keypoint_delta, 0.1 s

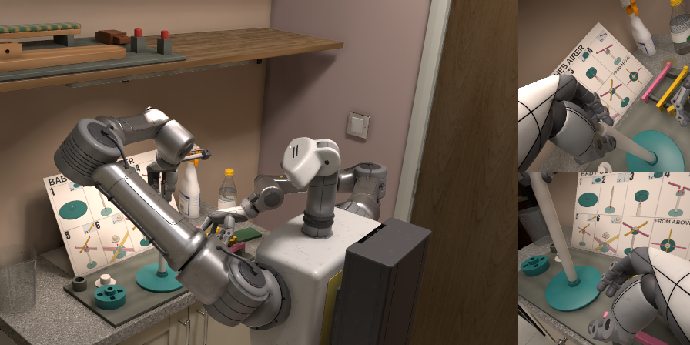R -79 827 1525, -30 76 -57, -88 0 47, 44, tips 14 21 134, 26 81 135, 6 81 135, -11 43 71. L -207 663 1465, -1 100 -1, 47 -1 -88, 13, tips 16 -36 133, 25 -65 134, 7 -67 135, -11 -44 64. Base. Camera 922, 3 36 93, 100 -8 0

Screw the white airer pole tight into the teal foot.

R500500500504501498496501503t500500500i500500500m500501500r500500500 L496499500489501511517500493t501478491i499508497m500511495r500499497 B500500500
